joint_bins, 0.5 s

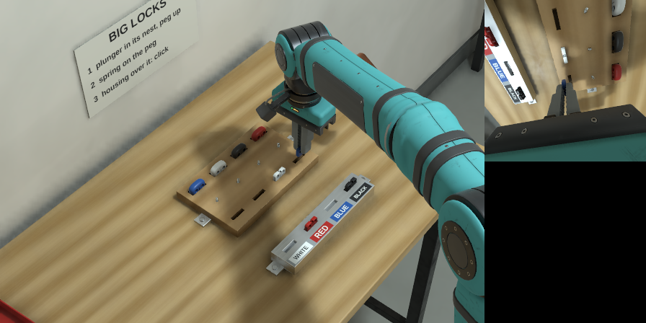R joints 5 7 102 0 71 62, 712 -54 69, 0 -1 -100, 92 40 0, 6. Camera -210 479 1141, 63 -28 -72, -43 -90 -3

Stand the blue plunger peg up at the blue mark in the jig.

129 98 164 128 122 127 0
